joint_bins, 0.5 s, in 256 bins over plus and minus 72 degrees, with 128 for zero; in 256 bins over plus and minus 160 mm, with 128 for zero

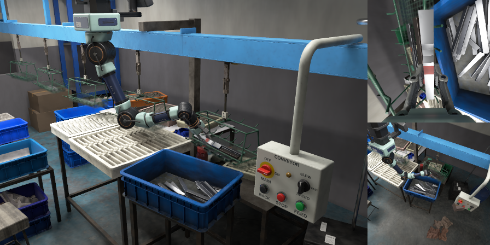R joints 55 15 93 27 -82 -136, 383 -367 286, 60 -8 -80, -79 10 -61, 22. Torso joints 476. Base. Camera -775 -1490 942, 63 71 -33, 75 -66 0

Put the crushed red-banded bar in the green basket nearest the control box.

116 146 89 125 152 130 1 128 128 128 128
